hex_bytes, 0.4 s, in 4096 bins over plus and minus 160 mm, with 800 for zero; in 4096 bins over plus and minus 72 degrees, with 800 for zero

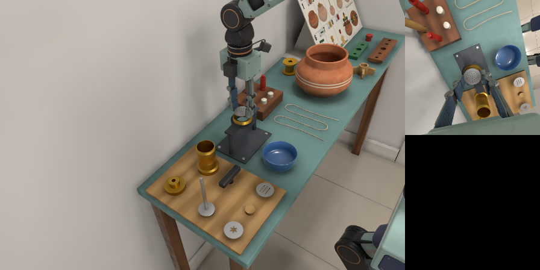R 54 581 743, 0 100 0, 70 0 -72, 46. Base. Camera 724, -7 67 74, 99 11 0

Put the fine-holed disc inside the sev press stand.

7F382188F800800800B5F800800800
